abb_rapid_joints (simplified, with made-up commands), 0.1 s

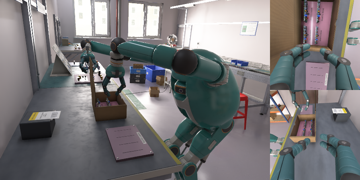R joints 107 61 -52 47 133 -91 16, 657 -201 193, 0 82 -57, 100 0 1, 26, tips 0 -22 145, 12 21 146, -12 21 146. L joints 126 59 -78 87 -73 84 -124, 575 94 139, 7 -19 -98, -100 1 -7, 26, tips 0 22 146, 12 -21 147, -12 -21 147. Torso joints 363. Base. Camera 758 954 440, -31 -90 -31, -95 32 4
T_ROB_R: MoveAbsJ [106.7,61.2,-52.0,46.8,132.5,-91.4,16.1], v10, fine, tool0;
T_ROB_R: g_MoveTo 25.6;
T_ROB_R: Set_thumb [0.0,-21.7,145.4];
T_ROB_R: Set_index [11.5,21.0,146.3];
T_ROB_R: Set_middle [-11.5,21.0,146.3];
T_ROB_L: MoveAbsJ [126.1,58.8,-78.1,86.9,-72.7,84.0,-124.2], v10, fine, tool0;
T_ROB_L: g_MoveTo 25.9;
T_ROB_L: Set_thumb [0.0,22.2,145.7];
T_ROB_L: Set_index [11.5,-20.8,146.7];
T_ROB_L: Set_middle [-11.5,-20.9,147.0];
Set_torso [363.4];
Set_base [0.0,0.0,0.0];

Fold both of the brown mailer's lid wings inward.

T_ROB_R: MoveAbsJ [106.8,61.1,-52.1,46.7,132.5,-91.4,16.1], v20, fine, tool0;
T_ROB_R: g_MoveTo 25.9;
T_ROB_R: Set_thumb [0.0,-21.6,145.5];
T_ROB_R: Set_index [11.5,21.4,146.4];
T_ROB_R: Set_middle [-11.5,21.4,146.4];
T_ROB_L: MoveAbsJ [120.0,68.7,-71.3,84.1,-62.3,81.5,-136.4], v400, fine, tool0;
T_ROB_L: Set_thumb [0.0,22.3,145.7];
T_ROB_L: Set_index [11.5,-20.9,146.7];
T_ROB_L: Set_middle [-11.5,-21.0,147.0];
Set_base [0.2,-0.2,0.0];
